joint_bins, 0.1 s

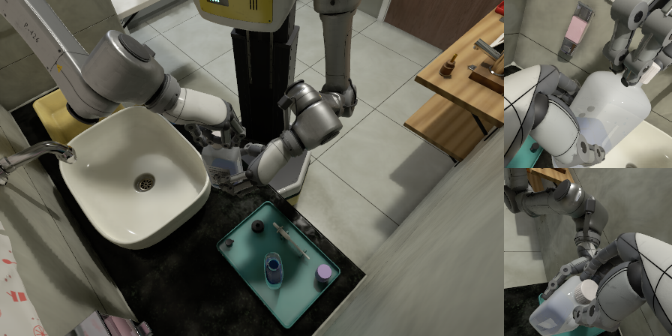R joints 107 32 -106 84 -26 45 109, 534 130 366, 0 1 -100, -35 94 1, 35, tips 14 25 134, 25 76 135, 7 77 135, -11 43 71. L joints 3 14 -2 135 47 -72 53, 535 138 265, 8 -88 -46, -100 -9 0, 51, tips 13 -15 134, 24 -82 136, 6 -82 136, -11 -83 131. Torso joints 771. Base. Camera 844 350 856, -47 -22 -85, -36 93 -4

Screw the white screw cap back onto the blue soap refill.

126 126 130 123 129 137 119 88 128 128 128 128 128 128 128 128 128 128 128 128 128 128 128 128 128 128 128 88 128 128 128 128 128 128 128 128 128 128 128 128 128 128 128 128
